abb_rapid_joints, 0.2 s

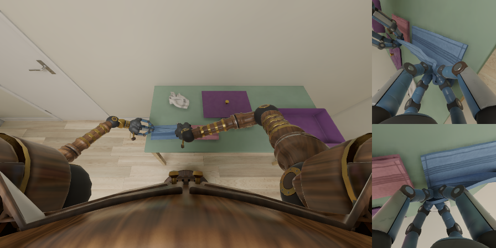R joints 29 57 -130 107 4 -67 73, 543 40 867, 56 19 -81, 58 60 55, 4, tips 0 -12 175, 11 -3 174, -2 11 175, -13 2 176. L joints 84 53 -119 85 110 -53 -46, 534 281 869, 11 -76 -64, -81 30 -50, 4, tips 0 11 176, 12 -1 177, 3 -12 176, -11 2 176. Torso joints 561. Base. Head 0 62. Camera 100 3 1786, 47 0 -89, 0 -100 0
T_ROB_R: MoveAbsJ [29.2,57.3,-130.0,106.8,4.3,-67.2,72.9], vmax, fine, tool0;
T_ROB_R: g_MoveTo 4.0;
T_ROB_R: Set_thumb [0.0,-12.3,175.4];
T_ROB_R: Set_index [11.0,-2.6,174.3];
T_ROB_R: Set_middle [-1.8,11.3,175.1];
T_ROB_R: Set_ring [-12.7,2.2,175.7];
T_ROB_L: MoveAbsJ [84.5,53.2,-118.6,84.8,109.9,-53.3,-45.6], vmax, fine, tool0;
T_ROB_L: g_MoveTo 3.6;
T_ROB_L: Set_thumb [0.0,11.2,175.7];
T_ROB_L: Set_index [12.5,-1.1,176.9];
T_ROB_L: Set_middle [3.4,-12.0,176.3];
T_ROB_L: Set_ring [-10.5,2.3,175.7];
Set_torso [560.6];
Set_base [0.0,0.0,0.0];
Set_head [0.0,62.1];

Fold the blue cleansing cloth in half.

T_ROB_R: MoveAbsJ [29.3,55.8,-131.1,106.1,1.7,-67.9,73.9], vmax, fine, tool0;
T_ROB_R: g_MoveTo 0.0;
T_ROB_R: Set_thumb [0.0,-0.5,167.1];
T_ROB_R: Set_index [-8.3,0.4,161.4];
T_ROB_R: Set_middle [0.0,-9.7,160.8];
T_ROB_R: Set_ring [9.6,-0.3,161.1];
T_ROB_L: MoveAbsJ [84.4,53.1,-119.3,84.0,110.1,-53.9,-49.3], vmax, fine, tool0;
T_ROB_L: g_MoveTo 0.0;
T_ROB_L: Set_thumb [0.0,-1.2,166.9];
T_ROB_L: Set_index [-11.4,-0.4,160.7];
T_ROB_L: Set_middle [0.1,11.7,160.1];
T_ROB_L: Set_ring [11.4,-0.1,160.9];
Set_head [0.1,62.1];
